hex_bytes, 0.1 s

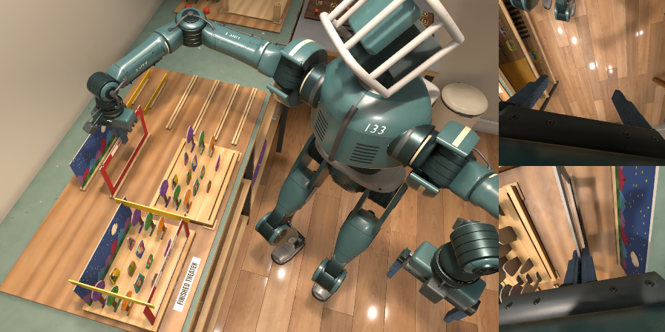R -346 901 736, 0 100 0, -96 0 26, 3. L 349 718 228, 0 100 0, 74 0 -68, 110. Base. Camera 1046, 3 81 58, 100 -4 0

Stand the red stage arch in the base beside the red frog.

808755754800800800FF3800800800800800800000800800800
